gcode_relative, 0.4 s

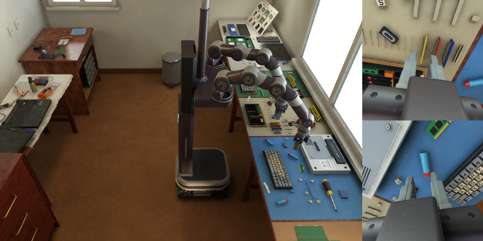R 536 -379 96, 0 1 -100, -70 -72 -1, 31. L 495 -67 77, -1 0 -100, 0 -100 0, 25. Base. Camera -216 -1641 1435, 1 75 -66, 100 -2 0

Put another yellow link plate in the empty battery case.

T2 G91 G1 X-4.0 Y-2.3 Z-28.3
